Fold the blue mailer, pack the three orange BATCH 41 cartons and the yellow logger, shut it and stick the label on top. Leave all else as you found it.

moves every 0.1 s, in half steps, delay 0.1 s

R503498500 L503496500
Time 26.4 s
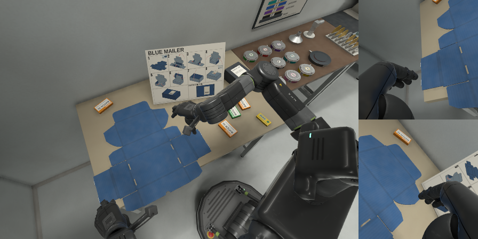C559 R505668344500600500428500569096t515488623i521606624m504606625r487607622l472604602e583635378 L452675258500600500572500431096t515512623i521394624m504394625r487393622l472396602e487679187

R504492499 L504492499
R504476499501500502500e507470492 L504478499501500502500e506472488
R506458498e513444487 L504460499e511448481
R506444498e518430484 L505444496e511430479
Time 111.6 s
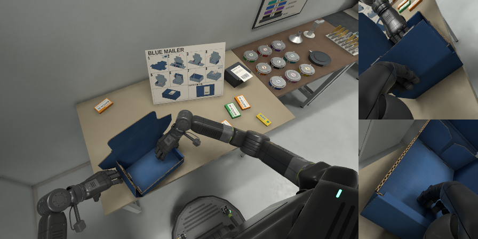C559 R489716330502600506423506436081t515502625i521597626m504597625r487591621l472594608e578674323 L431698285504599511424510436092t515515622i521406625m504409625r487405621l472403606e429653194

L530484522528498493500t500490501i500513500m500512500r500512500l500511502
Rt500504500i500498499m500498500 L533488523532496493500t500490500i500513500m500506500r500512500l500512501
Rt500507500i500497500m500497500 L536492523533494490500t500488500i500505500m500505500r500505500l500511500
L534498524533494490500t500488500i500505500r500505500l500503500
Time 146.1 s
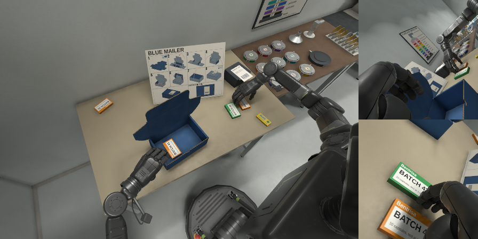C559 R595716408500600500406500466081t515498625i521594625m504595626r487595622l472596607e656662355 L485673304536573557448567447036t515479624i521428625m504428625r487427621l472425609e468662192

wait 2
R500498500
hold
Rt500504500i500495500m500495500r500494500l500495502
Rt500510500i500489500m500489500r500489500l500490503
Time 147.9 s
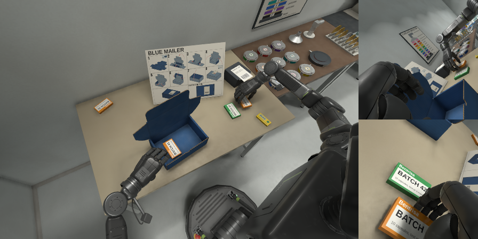C559 R595711408500600500406500466051t516512625i521577626m504578626r488577622l473574609e656661355 L485673304536573557448567447036t515479624i521428625m504428625r487427621l472425609e468662192

R457414465500496500500t500511499e509474511
R432436449500494500500m500497499e495490509
R415460437500492500500t500510499r500499500
R412470432500490500500i499495499
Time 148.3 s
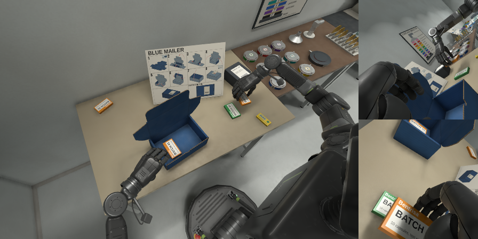C559 R586697402500600500407500464050t516512625i521577626m504577625r487576621l473574609e658656357 L485673304536573557448567447036t515479624i521428625m504428625r487427621l472425609e468662192

R412476429498490501500
R415480427498490501500t500509499
R415486424500490500500
R417492423500492500500t499510499
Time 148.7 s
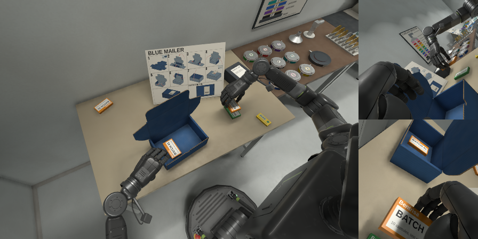C559 R566691385500600500410500456051t516512624i521577625m504577625r487577622l473574609e650660358 L485673304536573557448567447036t515479624i521428625m504428625r487427621l472425609e468662192

R417496423498492501500
R414498422498492501500
R412498426500492500500
R409496432501492502500
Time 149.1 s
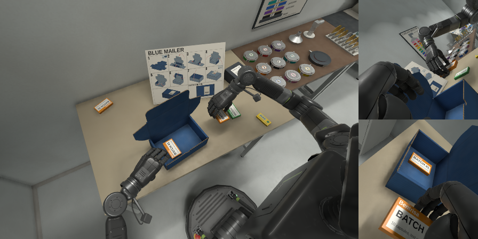C559 R548691369500600500413500451051t515512624i521577625m504577625r487577622l473574609e638666360 L485673304536573557448567447036t515479624i521428625m504428625r487427621l472425609e468662192

R405496437501492502500
R403496444500494500500
R401496448498494501500
R399496449498494501500
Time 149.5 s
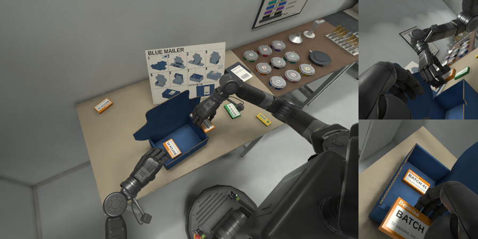C559 R528690356501600500415501447051t515512624i521577625m504577625r487577622l473574609e620669360 L485673304536573557448567447036t515479624i521428625m504428625r487427621l472425609e468662192

R409496454
R426496464501496502500
R452496474
R480496488
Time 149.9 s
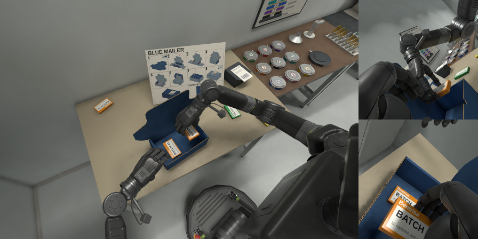C559 R510690348501600500417500444051t515512624i521577625m504577625r487577622l473574609e601669358 L484674304536573557448567447036t515479624i521428625m504428625r487427621l472425609e468662192

hold
R504498502
hold
hold
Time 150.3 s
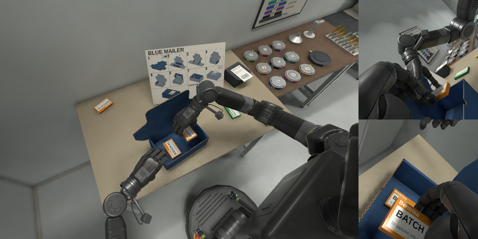C559 R509690347500600500417500444051t515512624i521577625m504577625r487577622l473574609e599669357 L485673304536573557448567447036t515479624i521428625m504428625r487427621l472425609e468662192

hold
R504498499
R506498501
hold
hold
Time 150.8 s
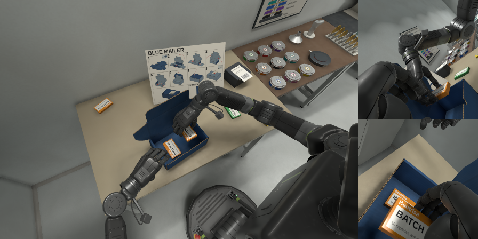C559 R509690347500600500417500444051t515512624i521577625m504577625r487577622l473574609e599669357 L484673304536573557448567447036t515479624i521428625m504428625r487427621l472425609e468662191

hold
R503526500
R502556499
R502584499
R503590500
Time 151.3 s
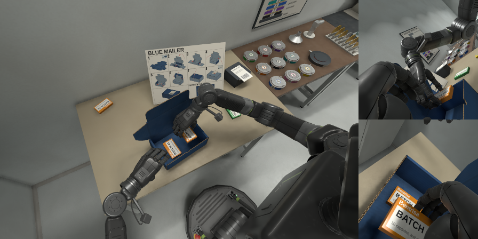C559 R509696347500600500417500444051t515512624i521577625m504577625r487577622l473574609e600671356 L484674304536573557448567447036t515479624i521428625m504428625r487427621l472425609e468662192

R504582499
R503562500
R502542499
R503528500
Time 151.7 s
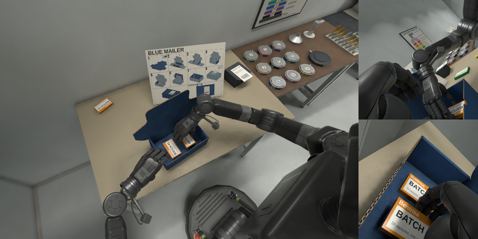C559 R509712347500600500417500444051t515512624i521577625m504577625r487577622l473574609e602677352 L484673304536573557448567447036t515479624i521428625m504428625r487427621l472425609e468662192

R503514500
hold
hold
R503498500
hold
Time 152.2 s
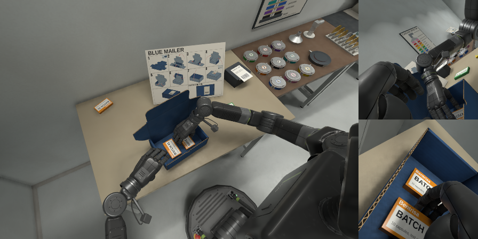C559 R509716347500600500417500444051t515512624i521577625m504577625r487577622l473574609e603678351 L484673304536573557448567447036t515479624i521428625m504428625r487427621l472425609e468662192

Rt500505500i500497500m500499500r500499500
Rt499500500i500499500m500499500r500499500
Rt500499500i500501500m500501500r500501500l500501500
Rt500499500i500502500m500502500r500502500l500502500
Rt500499500i500503500m500503500r500503500l500503500
Rt500498500i500503500m500503500r500503500l500504500
Rt500493500i500509500m500509500r500510500l500512500
Rt500495500r500510500l500514500
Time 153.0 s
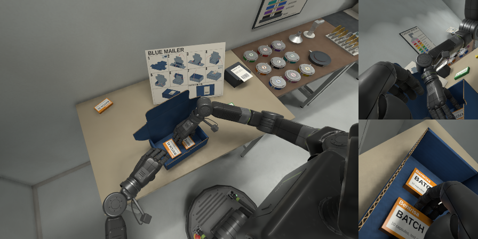C559 R509716347500600500417500444058t515508624i521581625m504581625r487580622l473578609e603678351 L484673304536573557448567447036t515479624i521428625m504428625r487427621l472425609e468662192

Ri500506500m500506500
hold
R502482499l500501500
R502454499t500501500
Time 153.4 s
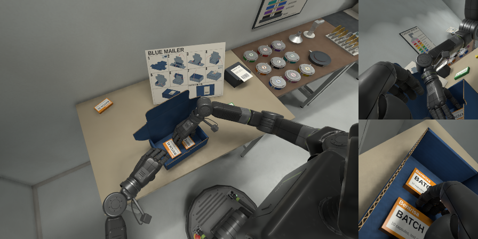C559 R509716347500600500417500444070t515504624i521589626m504588625r487589622l473591609e603678351 L484673304536573557448567447036t515479624i521428625m504428625r487427621l472425609e468662192

R501424502
R504404502
R517400509
R541412524
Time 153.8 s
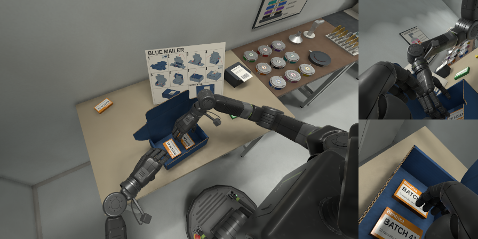C559 R509700347500600500417500444069t515505624i521589626m504588625r487590622l473591608e601674354 L484673304536573557448567447036t515479624i521428625m504428625r487427621l472425609e468662192

R568440538499498498500
R587472549
R596494555
R597502556
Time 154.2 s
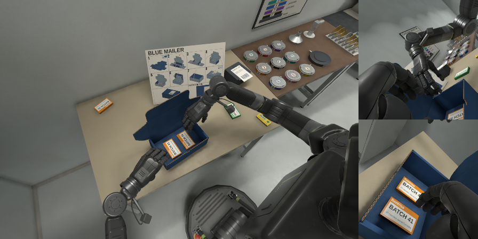C559 R521690354500600500418500443069t515505624i521589626m504589625r487590622l473591608e610669360 L484673304536573557448567447036t515479624i521428625m504428625r487427621l472425609e468662192

R597502553500498500500
R599504552
R600506544500498500500
R604508539
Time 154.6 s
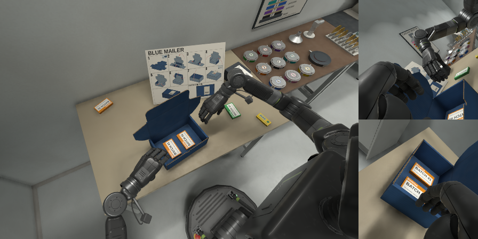C559 R544691367500600500418500442069t515505624i521589626m504589625r487590622l473591608e628667361 L485673304536573557448567447036t515479624i521428625m504428625r487427621l472425609e468662192

R606512529
R608516522
R609518516
R607518513500498500500
